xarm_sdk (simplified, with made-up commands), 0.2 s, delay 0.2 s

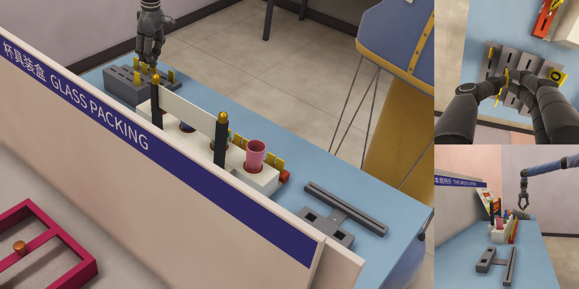R 701 -556 122, 1 1 -100, 88 48 2, 0, tips 0 -11 176, 15 12 178, -15 11 178. Base. Camera 1329 680 942, -45 -61 -65, -83 56 6
arm.set_servo_cartesian([700.6, -555.8, 121.8, 179.0, -0.3, 118.9])
arm.set_gripper_position(0)
arm.move_thumb(0.0, -10.5, 176.0)
arm.move_index(15.2, 11.9, 177.6)
arm.move_middle(-15.2, 11.2, 178.1)
base.move(0.0, 0.0, 0.0)

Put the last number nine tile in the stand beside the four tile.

arm.set_servo_cartesian([703.8, -527.8, 136.9, 179.4, -0.5, 149.8])
arm.move_thumb(0.0, -2.0, 171.8)
arm.move_index(15.2, 5.2, 175.2)
arm.move_middle(-15.2, 4.2, 175.1)
